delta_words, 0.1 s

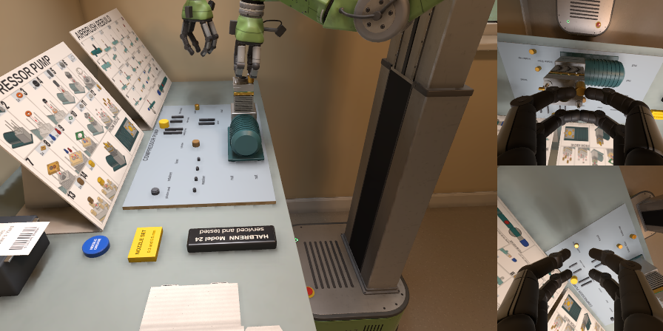R -158 269 1094, 0 100 0, 89 0 -45, 26, tips 18 -21 147, 18 21 147, -18 21 147, -18 -21 147. L -13 277 849, -12 99 -1, 12 0 -99, 10, tips 18 13 130, 18 -13 131, -18 -5 130, -18 6 130. Base. Camera 1278, 0 55 84, 100 0 0

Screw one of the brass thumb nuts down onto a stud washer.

R right 0t500500499i500501500m500500500r500500500 L right 2 down 2 away 9 cw 30 close 10t500494497i500509495m500508496r500493496
